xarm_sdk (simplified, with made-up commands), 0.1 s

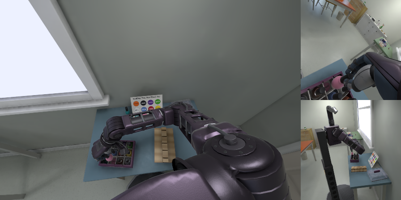R 308 91 158, 0 -1 -100, -1 100 -1, 9, tips 12 29 104, 20 50 105, 5 51 105, -9 36 47, -18 35 43. Base. Camera 117 -35 718, 54 -27 -80, -46 -89 0
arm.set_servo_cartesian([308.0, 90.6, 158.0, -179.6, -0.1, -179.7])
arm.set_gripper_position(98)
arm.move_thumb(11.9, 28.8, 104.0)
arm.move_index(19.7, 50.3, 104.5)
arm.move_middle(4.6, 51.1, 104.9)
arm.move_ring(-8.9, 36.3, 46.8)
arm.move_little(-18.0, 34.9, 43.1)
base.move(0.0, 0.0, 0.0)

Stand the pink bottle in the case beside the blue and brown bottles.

arm.set_servo_cartesian([307.1, 91.4, 137.0, -179.9, -0.6, -179.7])
arm.set_gripper_position(0)
arm.move_thumb(12.9, 36.8, 101.0)
arm.move_index(19.1, 47.6, 103.6)
arm.move_middle(4.6, 47.1, 102.9)
arm.move_ring(-9.1, 36.6, 46.3)
arm.move_little(-17.6, 34.9, 43.3)
base.move(0.1, 0.1, 0.0)
